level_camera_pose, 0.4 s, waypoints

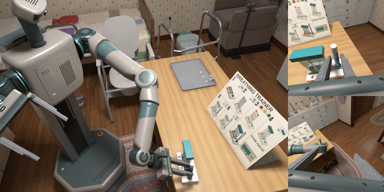R -327 529 377, 75 62 -24, -49 28 -82, 128. L 141 918 446, 82 57 4, 5 1 -100, 31. Base. Camera 1780, -5 70 71, 100 7 0
R418632344575562476451528418128 L535730362582557504505501400031 B500500500

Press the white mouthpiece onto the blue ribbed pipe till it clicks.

L532721361581558504504500400031
